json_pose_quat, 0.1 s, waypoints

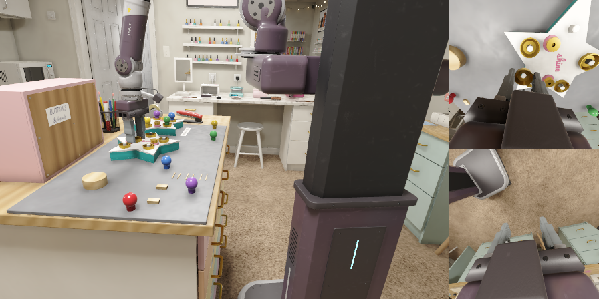R 349 -257 178, 0 0 -100, 98 -22 0, 63. L 185 556 87, -1 0 -100, 89 -46 -1, 38. Base. Camera -646 351 348, 93 -10 -35, -10 -100 2
{"right": {"position": [0.349, -0.257, 0.178], "rotation": [0.001, 0.781, 0.625, -0.001], "gripper": 0.063}, "left": {"position": [0.185, 0.556, 0.087], "rotation": [0.001, -0.856, -0.518, 0.003], "gripper": 0.038}, "base": [0.000, 0.000, 0.000]}

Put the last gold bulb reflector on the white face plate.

{"right": {"position": [0.348, -0.258, 0.178], "rotation": [-0.001, 0.781, 0.625, 0.001]}, "left": {"position": [0.259, 0.592, 0.089], "rotation": [-0.001, -0.878, -0.480, 0.000], "gripper": 0.031}}
